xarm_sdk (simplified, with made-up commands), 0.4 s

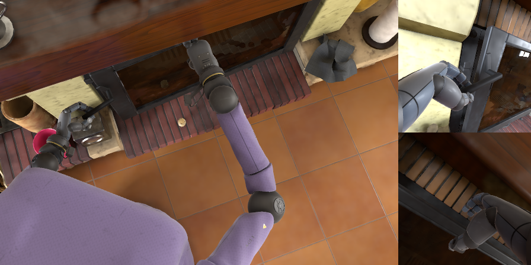R 721 -14 615, 45 51 -74, 58 46 67, 66, tips 17 -1 106, 26 81 107, 7 81 107. L 484 222 440, 68 -50 -54, -70 -67 -27, 6, tips 17 -26 105, 26 -48 106, 7 -48 106. Camera 299 -204 1615, 21 7 -98, 36 -93 1
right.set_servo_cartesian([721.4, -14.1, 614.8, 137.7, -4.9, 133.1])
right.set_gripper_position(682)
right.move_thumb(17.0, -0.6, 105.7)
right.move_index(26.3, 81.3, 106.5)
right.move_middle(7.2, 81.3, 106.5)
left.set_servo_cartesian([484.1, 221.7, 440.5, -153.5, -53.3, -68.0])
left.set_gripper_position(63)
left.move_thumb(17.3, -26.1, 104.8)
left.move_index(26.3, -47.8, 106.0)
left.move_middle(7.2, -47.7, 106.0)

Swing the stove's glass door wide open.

right.set_servo_cartesian([720.8, -13.3, 619.1, 142.2, 10.0, 134.8])
right.set_gripper_position(676)
right.move_thumb(17.0, -0.1, 105.2)
right.move_index(26.3, 81.3, 106.6)
right.move_middle(7.2, 81.1, 106.0)
left.set_servo_cartesian([443.3, 173.7, 443.3, -153.3, -53.3, -72.0])
left.set_gripper_position(0)
left.move_thumb(20.3, -54.3, 92.7)
left.move_index(26.3, -28.3, 94.3)
left.move_middle(7.2, -37.3, 100.8)
